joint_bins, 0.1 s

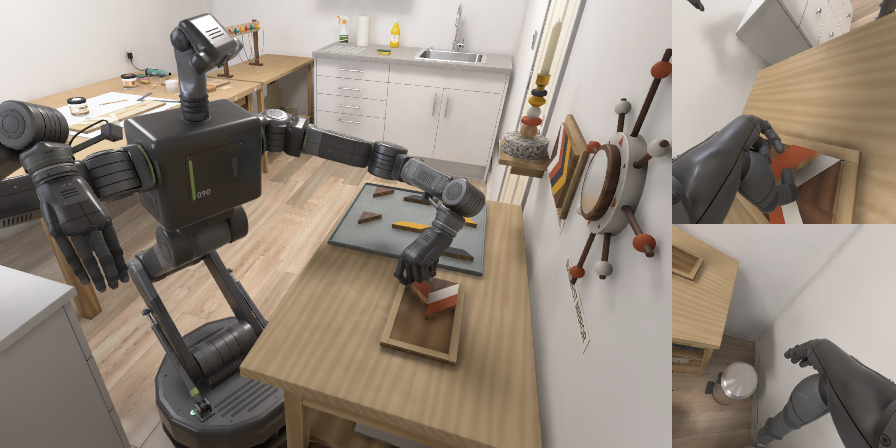R joints 126 88 -73 132 -84 97 -136, 334 -341 258, 0 0 -100, 100 0 0, 96, tips 15 -12 123, 21 106 124, 4 106 125, -13 107 122, -28 104 102. L joints 84 36 -68 61 111 -87 -88, 580 203 46, 13 -4 -99, 32 95 0, 13, tips 17 -27 107, 18 -65 109, 6 -45 63, -10 -42 56, -22 -42 51. Torso joints 213. Base. Camera 964 -464 663, -59 61 -53, 71 71 2

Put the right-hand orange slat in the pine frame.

128 128 128 128 128 128 128 255 128 128 128 128 128 128 128 128 128 128 128 128 128 128 128 128 125 127 125 128 129 127 0 128 128 128 128 128 128 128 128 128 128 128 128 128 128 128 128 128 128 128
